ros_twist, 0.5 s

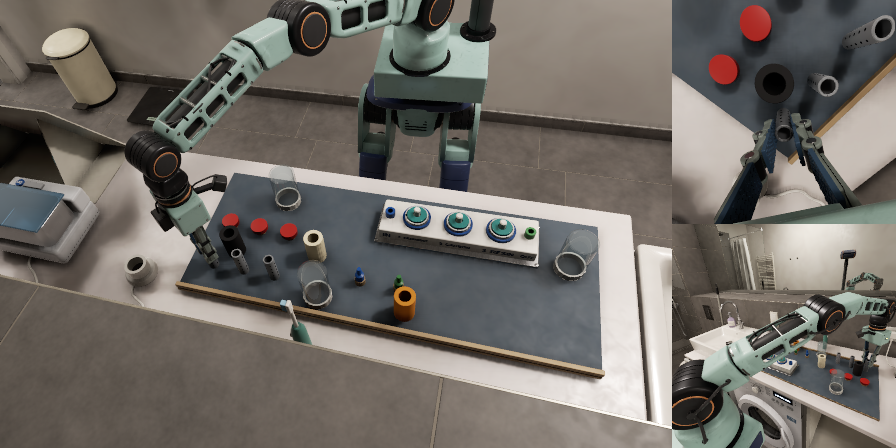R 615 -375 74, 1 0 -100, 61 79 0, 21. Base. Camera 1085 81 914, -55 -19 -81, -20 97 -9

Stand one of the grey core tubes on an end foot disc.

twist: {linear: {x: 0.000, y: 0.000, z: 0.020}, angular: {x: 0.00, y: 0.00, z: 0.00}}
gripper: {position: 0.014}
cmd_vel: {linear: {x: 0.000, y: 0.000}, angular: {z: 0.000}}
